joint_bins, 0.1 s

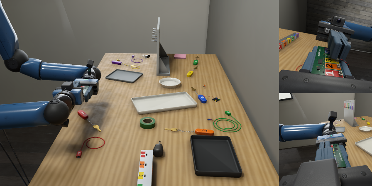R joints -9 5 88 87 -80 -90, 463 66 176, 1 100 -4, 100 -1 5, 2. L joints 7 9 75 89 -96 83, 479 39 142, 0 -100 0, -100 0 0, 37. Torso joints 705. Base. Camera 765 -939 617, -6 91 -42, 100 6 -1

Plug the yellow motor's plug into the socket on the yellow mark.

128 128 128 128 128 128 15 128 128 128 128 128 128 70 128 128 128 128
